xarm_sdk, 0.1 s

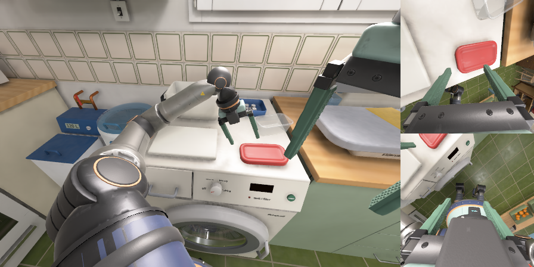R 279 55 294, 0 0 -100, 0 -100 0, 80. L 462 285 86, 32 -33 -89, 61 -65 46, 80. Camera 93 67 440, 47 60 -64, 79 -62 0
right.set_servo_cartesian([279.1, 55.1, 294.3, -180.0, 0.0, 0.0])
right.set_gripper_position(850)
left.set_servo_cartesian([461.9, 285.2, 86.1, 152.8, -0.3, 43.1])
left.set_gripper_position(850)

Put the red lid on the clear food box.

right.set_servo_cartesian([278.9, 55.1, 294.4, -179.9, 0.0, 0.0])
left.set_servo_cartesian([464.0, 279.6, 85.1, 152.7, 0.2, 44.6])
